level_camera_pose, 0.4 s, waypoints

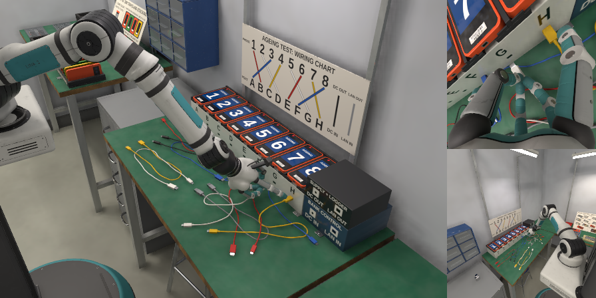R 104 814 975, 55 76 34, -65 65 -39, 1, tips 0 -7 143, 89 -29 145, 7 6 144, -7 6 145, -89 -29 145. Base. Camera 861, -1 57 82, 100 1 0
R526703494555576534435565461001t500500500i500500500m500500500r500500500l500500500 B500500500

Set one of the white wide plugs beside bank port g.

R528703494555576534435565461000t500501499m497500498r503500499
